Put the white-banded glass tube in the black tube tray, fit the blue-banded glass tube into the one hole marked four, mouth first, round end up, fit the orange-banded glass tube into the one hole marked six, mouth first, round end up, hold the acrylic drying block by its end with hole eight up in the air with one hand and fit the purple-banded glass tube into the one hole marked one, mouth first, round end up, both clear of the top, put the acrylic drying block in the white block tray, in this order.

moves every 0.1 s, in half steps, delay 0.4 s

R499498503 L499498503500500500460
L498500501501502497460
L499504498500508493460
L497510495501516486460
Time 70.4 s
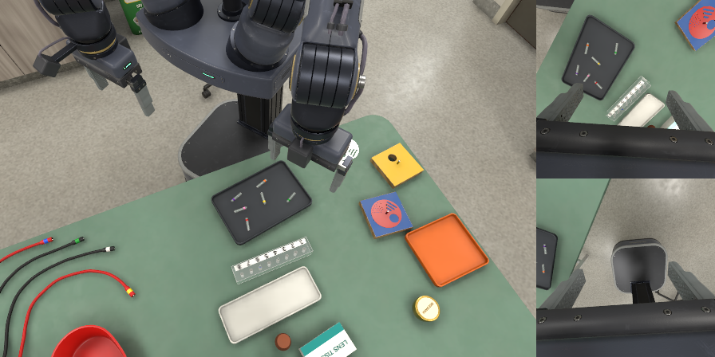C561 R432633368500600500415500553110e416553442 L518635329500600500585500447110e529549402

L496516490501524476460
L496522486502532468460
L496526482504538465460
L496526479504540460473
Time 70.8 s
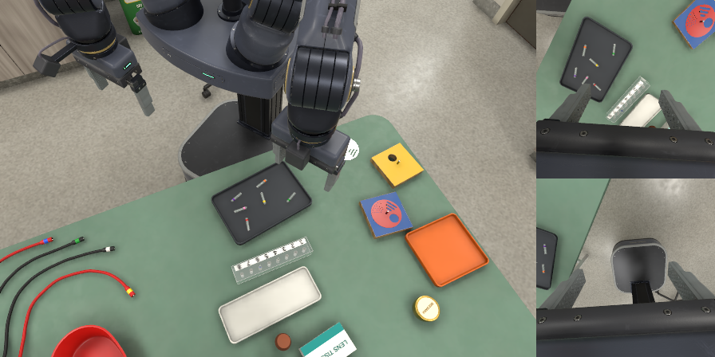C561 R432633368500600500415500553110e416553441 L518637328506600501581496442076e528549400

L496526479503542458500
L495526477503542458500
L494524478504540460500
L493526476504542460500
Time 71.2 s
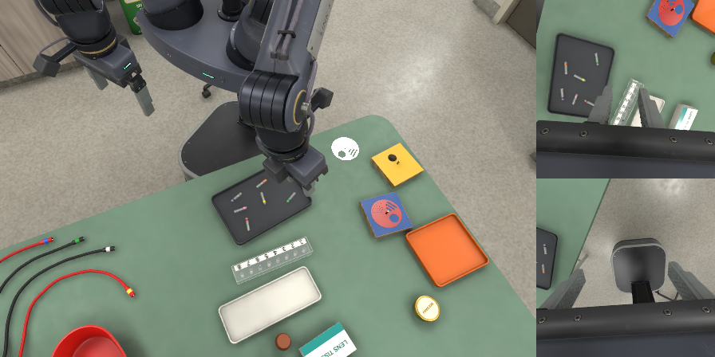C561 R432633368500600500415500553110e416553441 L517642324532595498559479422020e523552391

L493524476504542460500
L491524475504542460500
L490524473504542460500
L490524476502542461500
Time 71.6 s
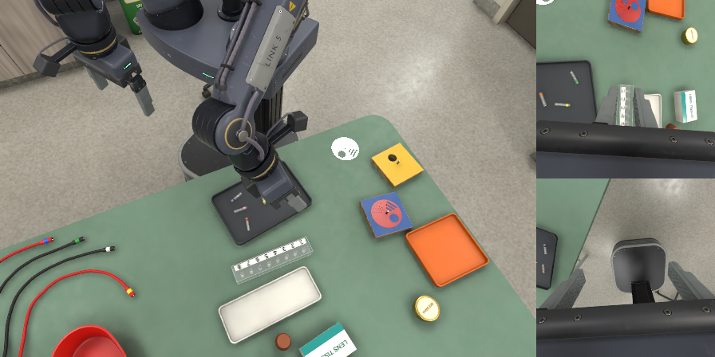C561 R432633368500600500415500553110e416553441 L516648318557581486523468408020e514556383

L489522474503542458500
L486522473503542458500
L486522473504542460500
L486524473504542460500
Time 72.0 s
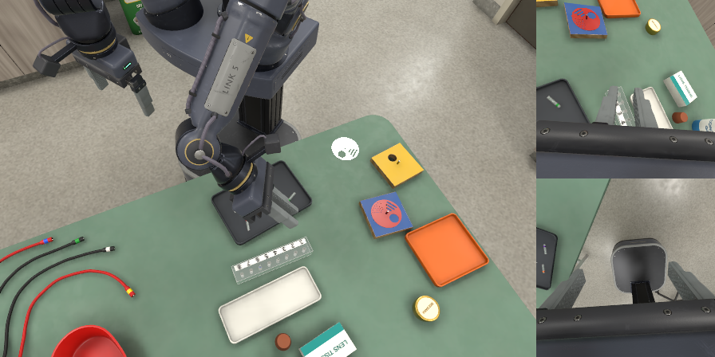C561 R432633368500600500415500553110e416553442 L514654312571562467483470406020e505562376

L484522474503540463500
L484524477502536466500
L488524484502528473500
L492526491502520480500
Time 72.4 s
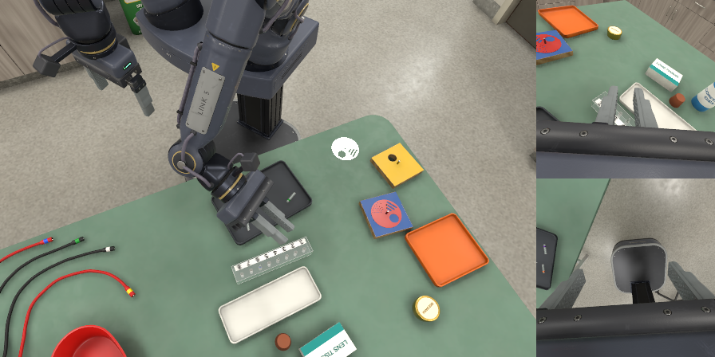C561 R432633368500600500415500553110e416553441 L511660306573541446447484417020e494569370

L495522496501512490500e491528482
L497516499
L501510502
hold
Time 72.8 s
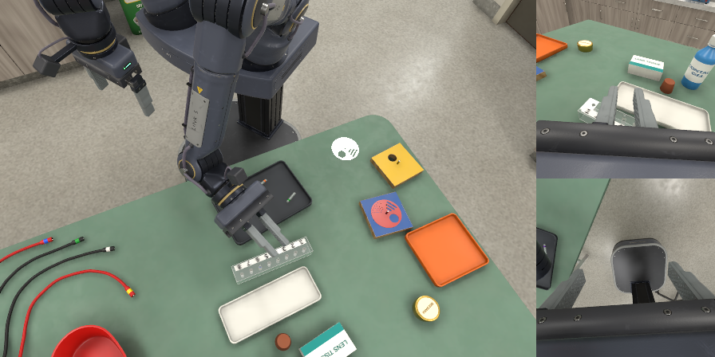C561 R432633368500600500415500553110e416553442 L508666301566526430427500431020e486577365

L499500503
hold
hold
hold
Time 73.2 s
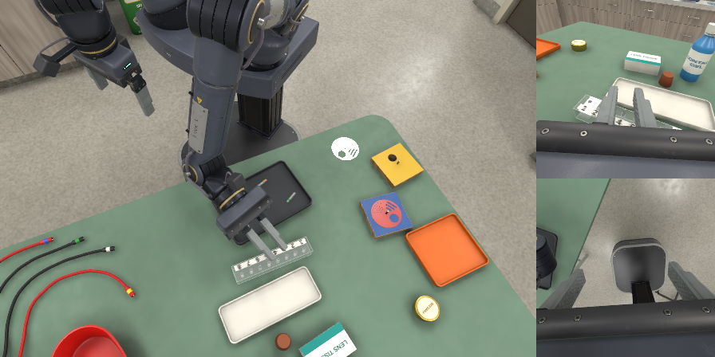C561 R432633368500600500415500553110e416552441 L508669301566526429427500432020e486579363

hold
hold
L500496504
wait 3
L499502503
L499506503
L499514503
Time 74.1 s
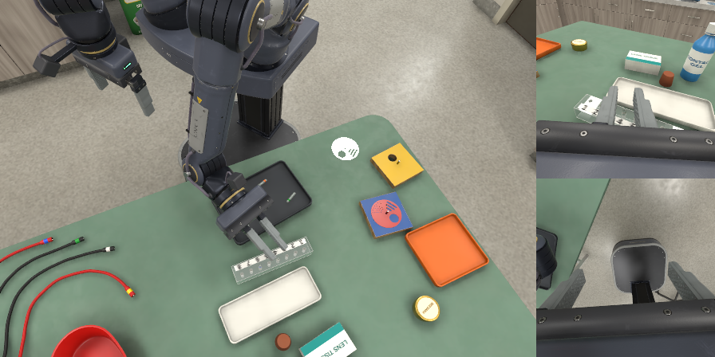C561 R432633368500600500415500553110e416552441 L508668301566526429427500432020e486579364

L498522501499500498500
L498524501
L499522503
L499514503
L499508503
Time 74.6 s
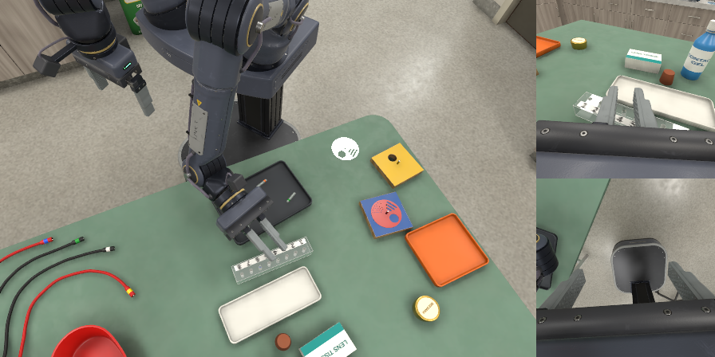C561 R432633368500600500415500553110e416552441 L508671301566526429427500432020e485582362

L501502502
hold
hold
L499498503500500500492
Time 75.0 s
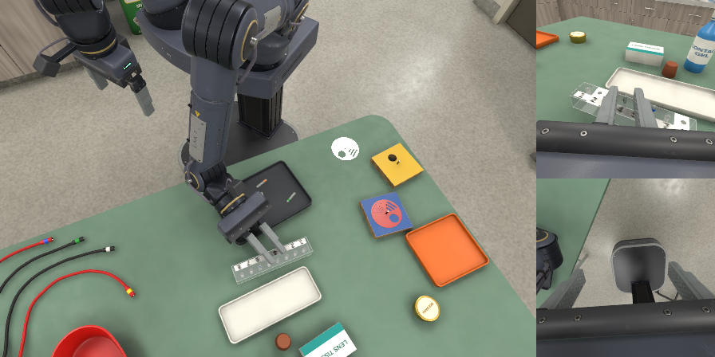C561 R432633368500600500415500553110e416552441 L508676301566526429427500432020e483586361

hold
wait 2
L499498503500500500495
hold
L499498503498500501497
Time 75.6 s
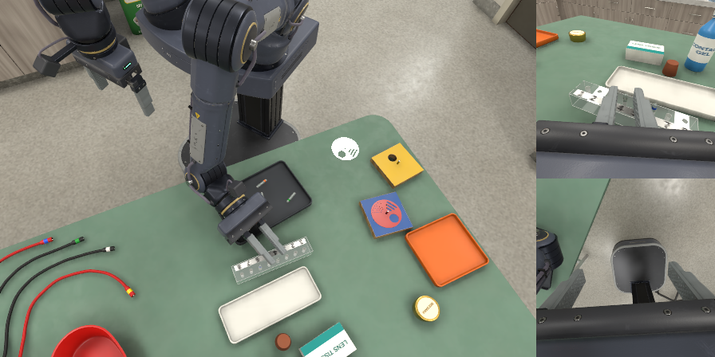C561 R432633368500600500415500553110e416552441 L508676301566526429427500432019e484586360

hold
hold
hold
L499494503
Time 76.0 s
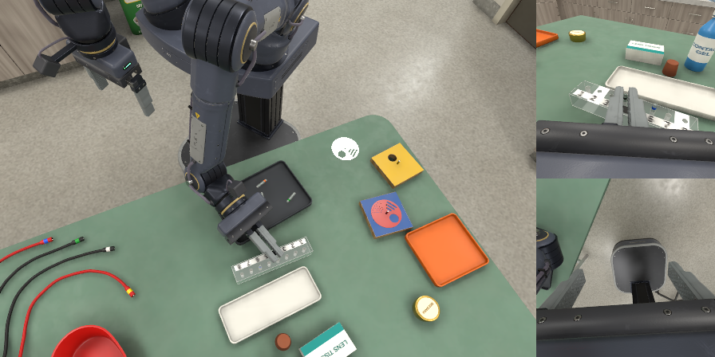C561 R432633368500600500415500553110e416552441 L508676301566526429427500432005e484586360

L499488503
L499480503
L499474503
L499468503
L499464503
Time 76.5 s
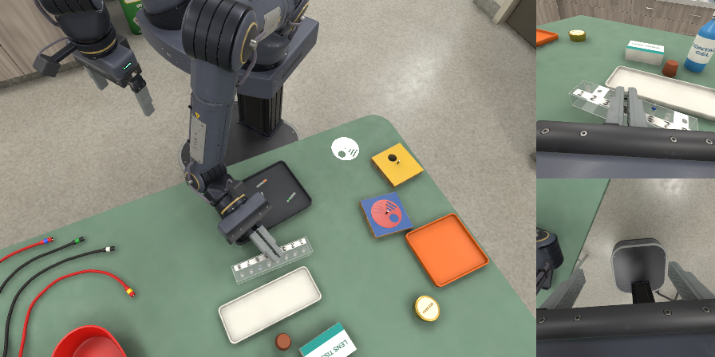C561 R432633368500600500415500553110e416552441 L508676301566526429427500432004e484585361

L500468504503498505500
L501476509505494511500
L499486517507486524500
L499496524509480534500
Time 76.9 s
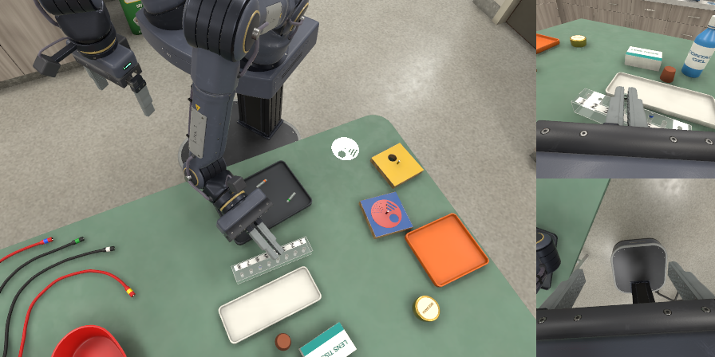C561 R432633368500600500415500553110e416552441 L508670301566526429427500432004e485580363

L500504531512478542500
L498510534514476545500
L496512535516474549500
L494512532516474549500
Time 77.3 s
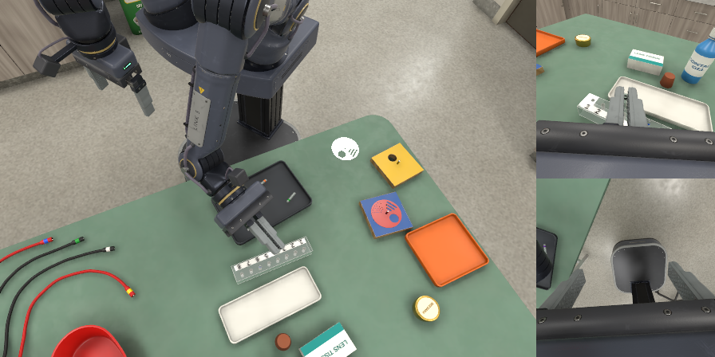C561 R432633368500600500415500553110e416552441 L508666303566538435432493427004e492572367

L494510532514474550500
L492510533513474548500
L493508535516472549500
L492508533516474549500
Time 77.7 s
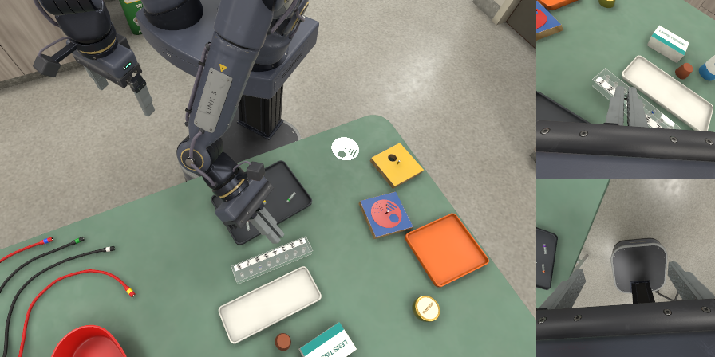C561 R432633368500600500415500553110e416552441 L507669310559566453452482414004e504565372

L489506532514474550500
L489506535516474549500
L488504533516474549500
L488504531515474547500
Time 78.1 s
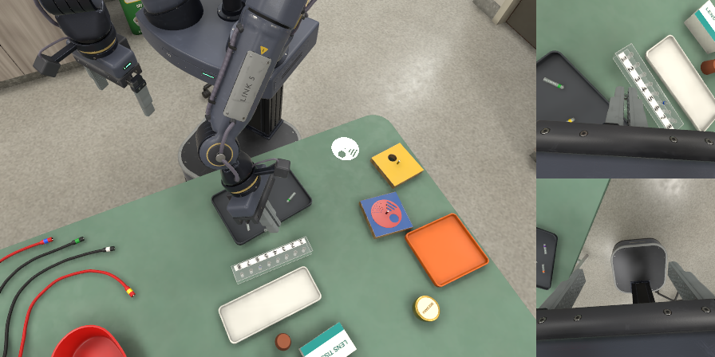C561 R432633368500600500415500553110e416552441 L506671317538588472478479405004e516561377

L490506530514476545500
L492508529514480541500
L492512521510484531500
L492516514505490520500
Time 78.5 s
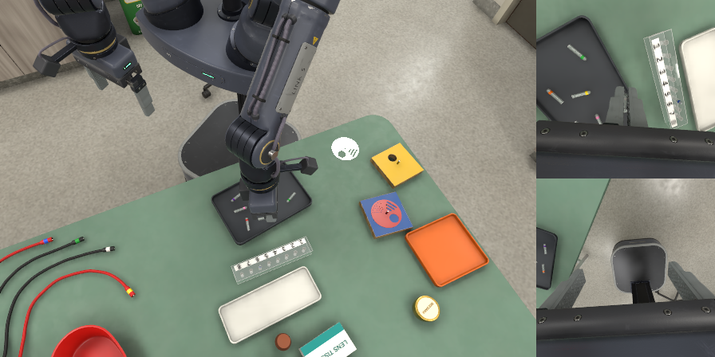C561 R432633368500600500415500553110e416552441 L503672324506599487504487401004e528560381

L496520509504494510500
L499520506
L500516504
L500510504500500500500
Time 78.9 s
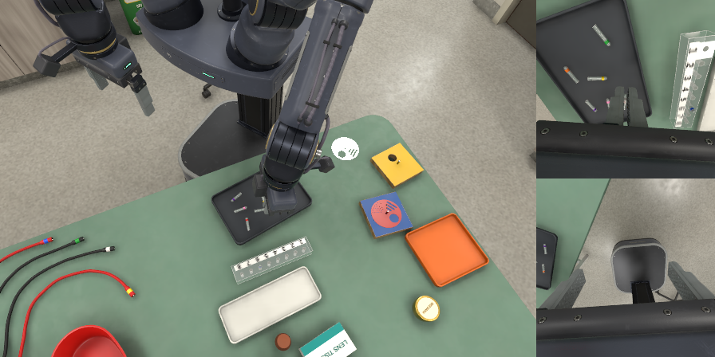C561 R432633368500600500415500553110e416552441 L502675328481598495520499402004e536563382

L501502502
hold
hold
hold
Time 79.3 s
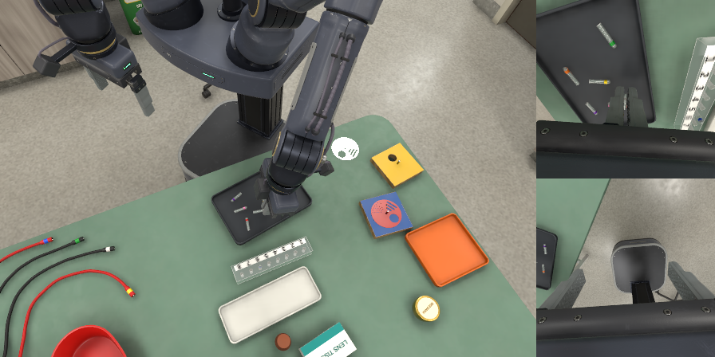C561 R432633368500600500415500553110e416552441 L501679329479598495522500402004e537565380

L499500503
L499502503
L499506503
L499510503
L499512503498500501500
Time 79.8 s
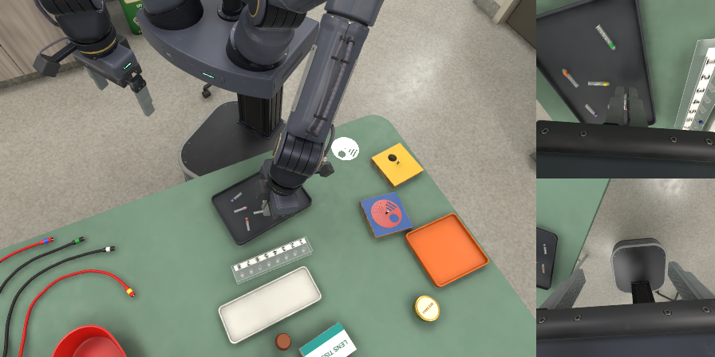C561 R432633368500600500415500553110e416552441 L501680329478598495522500402004e537565380

L499510503
L499506503
L499504503500500500511
hold
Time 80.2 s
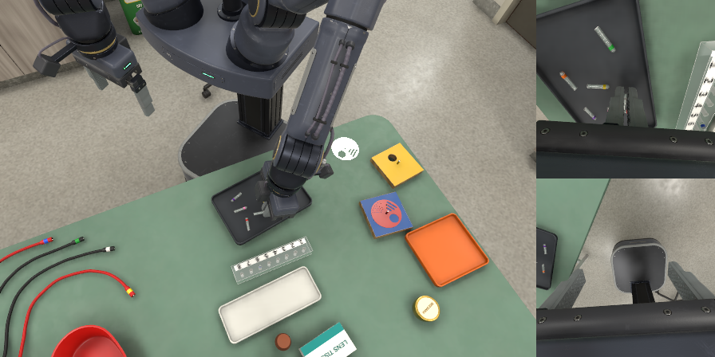C561 R432633368500600500415500553110e416552441 L501682329478597495522500402004e537566379

hold
hold
hold
hold
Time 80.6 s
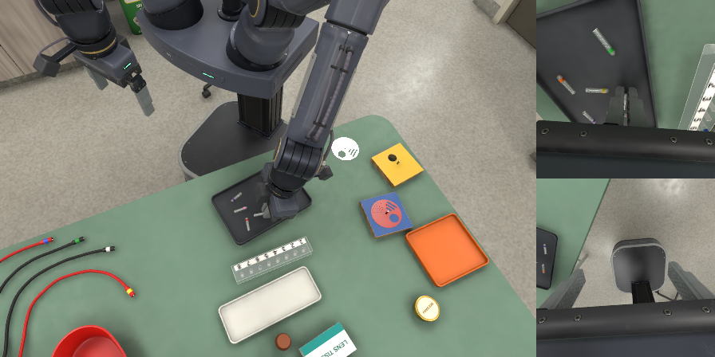C561 R432633368500600500415500553110e416552441 L501683329478597495522500402004e537567378

L498492501
L498486501
L499476498499500503500
L499468494499500506505
L497466480497500514500
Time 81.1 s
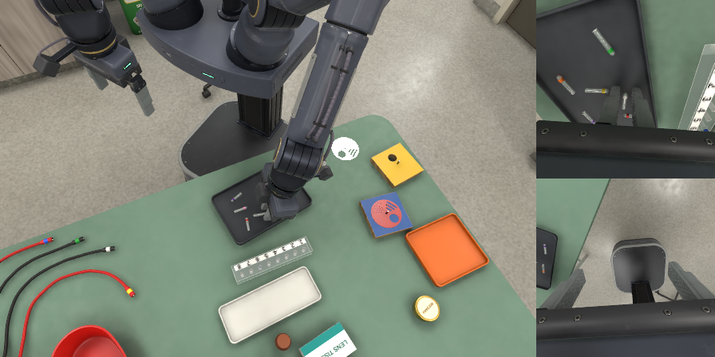C561 R432633368500600500415500553110e416552441 L501683329478597495522500402015e537567378

L494466464494500525500
L491468444491500539500e560542498
L490472434489500547500
L490472426488500550500
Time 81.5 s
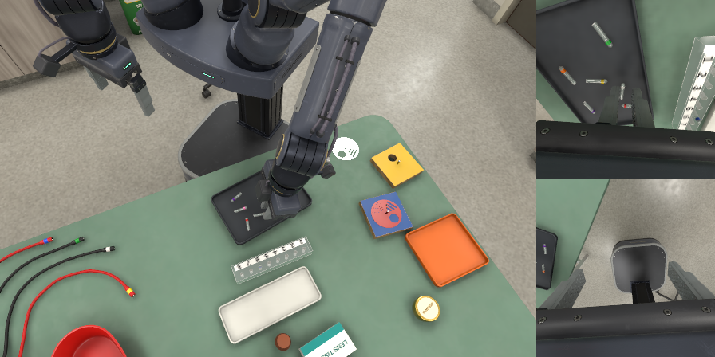C561 R432633368500600500415500553110e416552441 L501677326473596494522500402017e539565381

L490470426488500550500
L490474431489500547500
L494480440490498541500
L495492458491498531500
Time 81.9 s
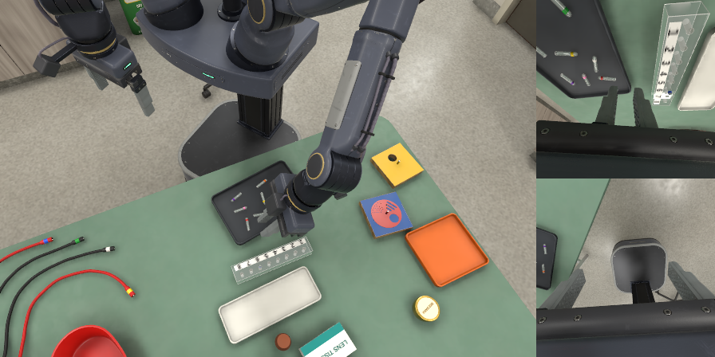C561 R432633368500600500415500553110e416553441 L499671312444582488522500402020e552576379

L497504476493500519500
L496512490496500509500
L499518498
L499514503
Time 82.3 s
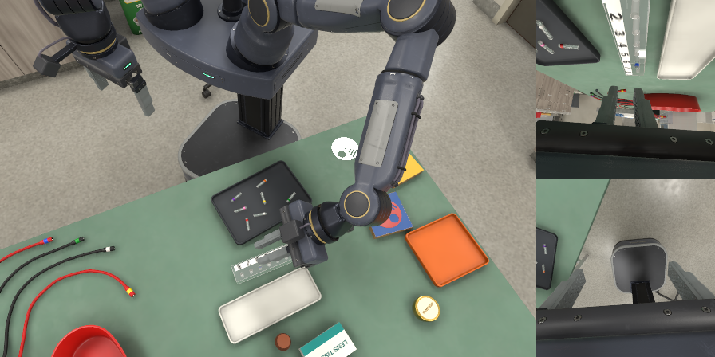C561 R432633367500600500415500553110e416553442 L498667299422561483522500403020e561593375

L499508503
hold
hold
hold
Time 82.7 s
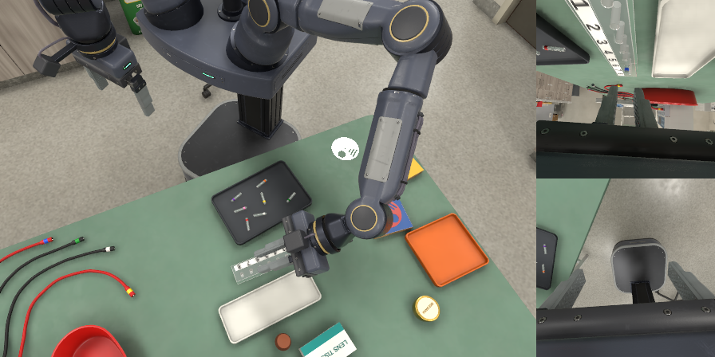C561 R432633368500600500415500553110e416553442 L497670297420557482522500402020e563598374

L500500504
L500504504
L500510504
L499516503
L499518503
L499514503
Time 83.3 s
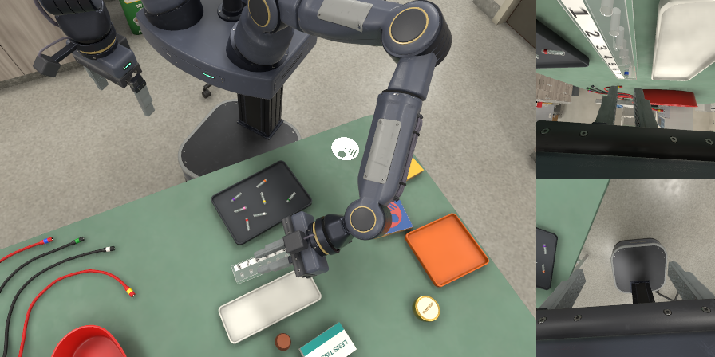C561 R432633368500600500415500553110e416553442 L497671297420557482522500402020e563599374

L499510503
L499506503
hold
L499498503
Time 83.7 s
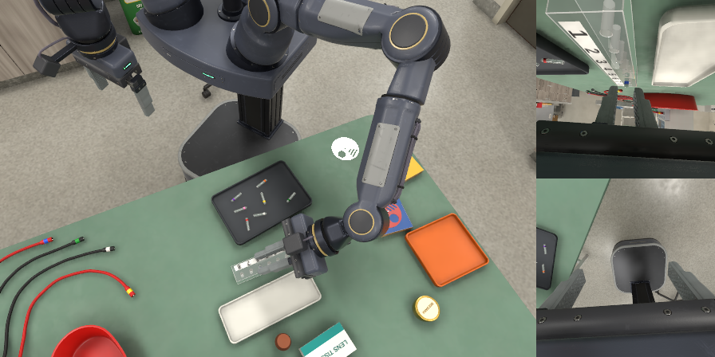C561 R432633368500600500415500553110e416553442 L497675297420557482522500402020e563602373

L499498503500500500492
hold
hold
hold
L499496503500500500493
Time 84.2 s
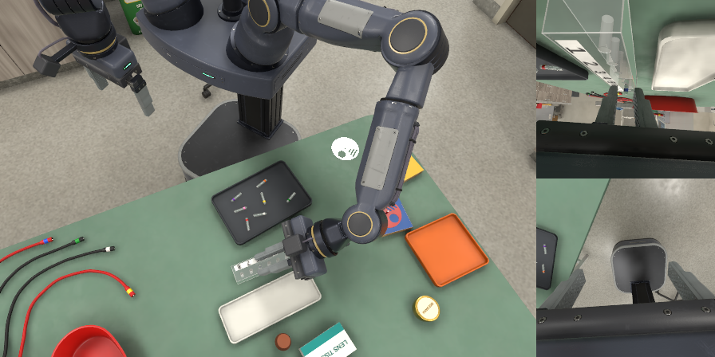C561 R432633368500600500415500553110e416553442 L497677297420557482522500403020e563602373

L499496503500500500495
L499498503499500498497
L499498503499500498497
L499498503500500500500
hold
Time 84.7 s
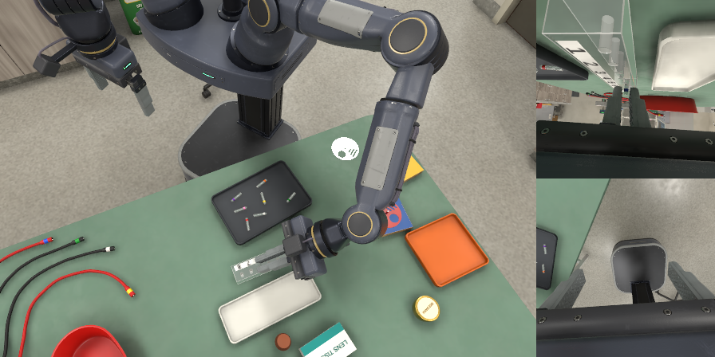C561 R432633368500600500415500553110e416553442 L497676297420557482522500403006e563602373

hold
hold
L499494503
L499490503
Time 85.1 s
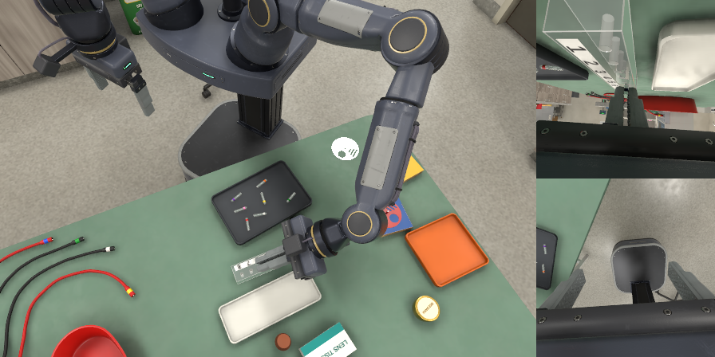C561 R432633368500600500415500553110e416553442 L497676297420557482522500403005e563602373

L499482503
L499474503
L499468503
L500466504
L509466506
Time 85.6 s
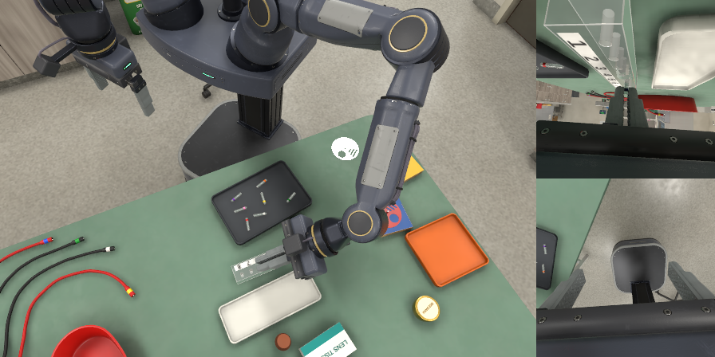C561 R432633368500600500415500553110e416553442 L497675297420557482522500403005e563601373

L518470510
L528482515
L537492517
L533504515
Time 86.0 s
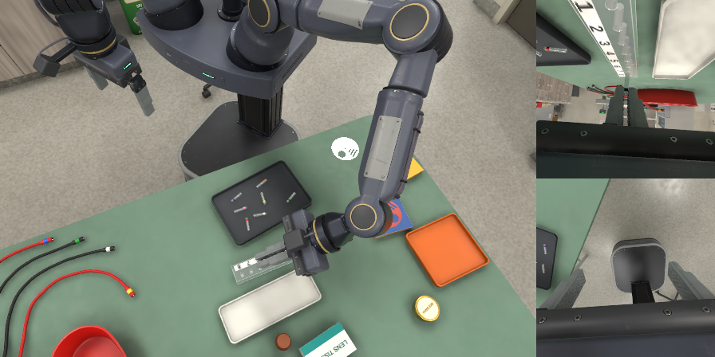C561 R432633368500600500415500553110e416553442 L498668298420558482522500403005e563596375

L522514512
L510518508
L503516505
L499512503
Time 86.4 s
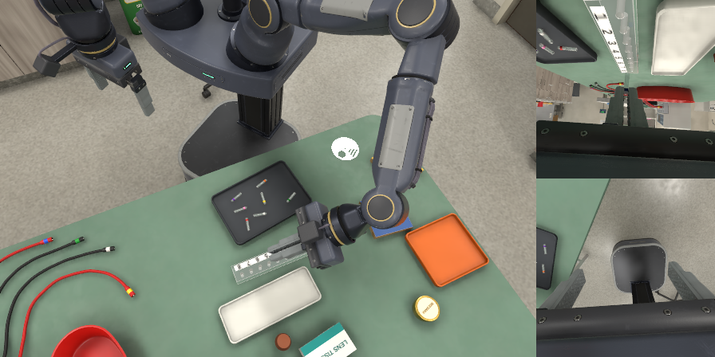C561 R432633368500600500415500553110e416553442 L505666301420557482522500403005e565595379

L499506503
L499502503
hold
hold
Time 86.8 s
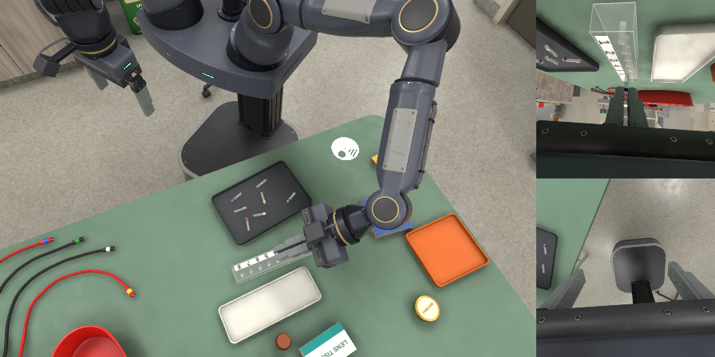C561 R432633368500600500415500553110e416553442 L507670301420557482522500402005e566597379

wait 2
L499500503
L501502502
L500504500
L498504501
L499504503
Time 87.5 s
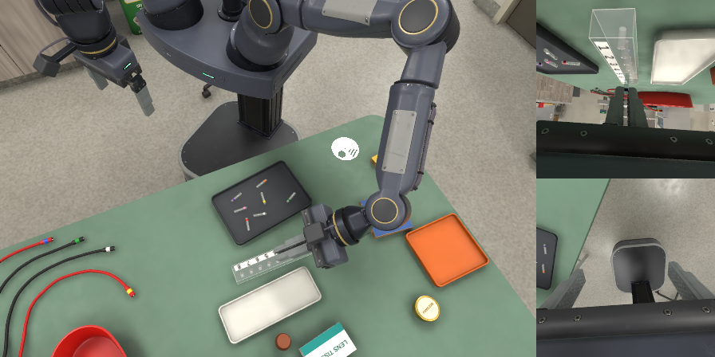C561 R432633368500600500415500553110e416553442 L507671301420557482522500403005e566597379

L499504503
L499504503
L499506503
L499508503
